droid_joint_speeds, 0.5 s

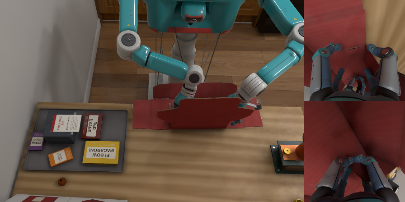R joints 80 18 -79 78 -132 89 -25, 555 -60 837, 48 -25 -84, 14 -92 36, 1, tips 0 -6 122, 8 0 122, 0 8 122, -8 0 123. L joints 79 43 -74 79 -86 70 87, 549 140 872, 6 -26 -96, 80 59 -11, 81, tips 0 47 123, 47 0 123, 0 -47 123, -47 0 123. Torso joints 403. Base. Camera 1109 -151 1899, -51 -2 -86, -3 100 0

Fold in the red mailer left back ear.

[0.00, 0.00, 0.00, 0.00, 0.00, 0.00, 0.00, 1.00, 0.000, 0.000, 0.000, 0.000, 0.000, 0.000, 0.000, 0.000, 0.000, 0.000, 0.000, 0.000, -0.18, 0.55, 0.02, 0.61, -0.06, -0.08, 0.00, 0.20, 0.000, 0.014, 0.000, 0.014, 0.000, 0.000, 0.000, -0.014, 0.000, -0.016, 0.000, -0.001, 0.000, 0.000, 0.000, 0.000]
